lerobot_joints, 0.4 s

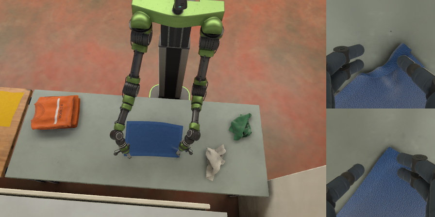R joints 13 41 38 44 -55 102, 752 -303 851, 14 0 -99, -69 -71 -10, 44, tips 0 -31 146, 12 30 147, -12 30 147. L joints -4 26 64 33 -56 121, 698 130 851, 14 0 -99, 64 -76 9, 45, tips 0 32 146, 12 -30 146, -12 -30 146. Torso joints 687. Base. Camera 1116 -14 2599, -40 -2 -91, -8 100 2
{"right_j1.pos": 12.7, "right_j2.pos": 40.6, "right_j3.pos": 38.5, "right_j4.pos": 43.8, "right_j5.pos": -55.4, "right_j6.pos": 101.6, "right_grip.pos": 35, "right_thumb_x.pos": 0.0, "right_thumb_y.pos": -31.3, "right_thumb_z.pos": 145.6, "right_index_x.pos": 11.5, "right_index_y.pos": 30.0, "right_index_z.pos": 146.6, "right_middle_x.pos": -11.5, "right_middle_y.pos": 30.3, "right_middle_z.pos": 146.9, "left_j1.pos": -3.9, "left_j2.pos": 25.6, "left_j3.pos": 64.0, "left_j4.pos": 33.4, "left_j5.pos": -56.1, "left_j6.pos": 121.2, "left_grip.pos": 35, "left_thumb_x.pos": 0.0, "left_thumb_y.pos": 31.5, "left_thumb_z.pos": 145.6, "left_index_x.pos": 11.5, "left_index_y.pos": -30.1, "left_index_z.pos": 146.3, "left_middle_x.pos": -11.5, "left_middle_y.pos": -30.3, "left_middle_z.pos": 146.3, "t1.pos": 687.4, "forward.pos": 0.0, "left.pos": 0.0, "turn_left.pos": 0.0}

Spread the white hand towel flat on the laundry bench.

{"right_j1.pos": 14.0, "right_j2.pos": 34.4, "right_j3.pos": 60.5, "right_j4.pos": 38.6, "right_j5.pos": -68.3, "right_j6.pos": 112.4, "right_grip.pos": 35, "right_thumb_x.pos": 0.0, "right_thumb_y.pos": -31.3, "right_thumb_z.pos": 145.6, "right_index_x.pos": 11.5, "right_index_y.pos": 30.1, "right_index_z.pos": 146.7, "right_middle_x.pos": -11.5, "right_middle_y.pos": 30.6, "right_middle_z.pos": 146.8, "left_j1.pos": -4.6, "left_j2.pos": 26.3, "left_j3.pos": 74.0, "left_j4.pos": 29.7, "left_j5.pos": -64.9, "left_j6.pos": 128.5, "left_grip.pos": 36, "left_thumb_x.pos": 0.0, "left_thumb_y.pos": 32.0, "left_thumb_z.pos": 145.6, "left_index_x.pos": 11.5, "left_index_y.pos": -30.9, "left_index_z.pos": 146.1, "left_middle_x.pos": -11.5, "left_middle_y.pos": -30.6, "left_middle_z.pos": 146.2, "t1.pos": 687.4, "forward.pos": 0.0, "left.pos": -0.2, "turn_left.pos": 0.0}
